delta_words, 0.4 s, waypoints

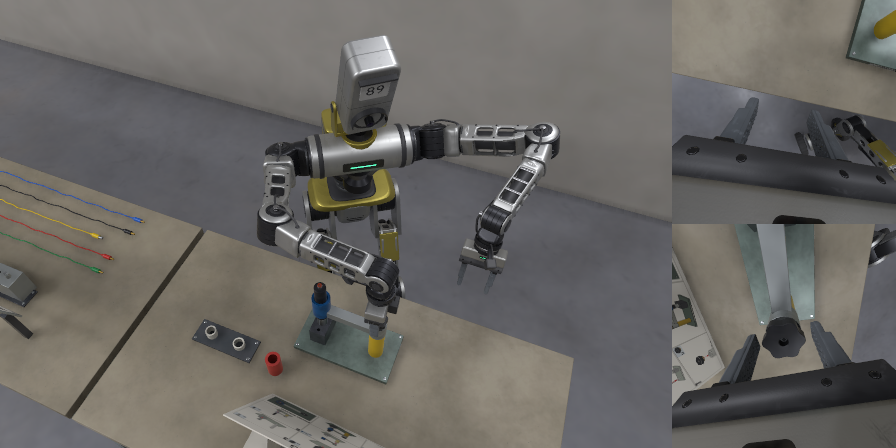R 84 1163 595, 0 100 0, 30 0 95, 65. L 349 1195 714, -13 94 -32, -92 0 39, 62. Base. Camera 1367, -2 79 61, 100 2 0

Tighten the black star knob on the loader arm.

R left 14 up 58 away 26 cw 1 open 45 L right 0 B500500500
